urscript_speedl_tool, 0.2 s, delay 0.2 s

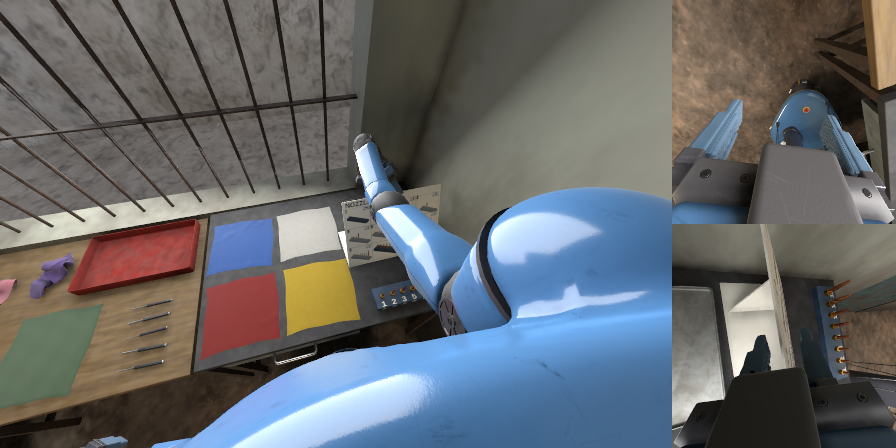R 237 639 620, 62 73 -28, 21 -50 -84, 38. L -562 777 -165, 0 100 0, 35 0 94, 94. Base. Head -25 54. Camera 1752, 0 81 58, 100 0 0

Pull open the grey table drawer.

speedl(in_tool([0.014, 0.010, -0.072, 0.39, -0.01, 0.24]), a=5) # right
rq_move(153) # right
speedl(in_tool([0.000, 0.000, 0.000, 0.00, 0.00, 0.00]), a=5) # left
rq_move(0) # left
set_base([0.000, 0.000, 0.00])
set_head([0.00, 0.00])
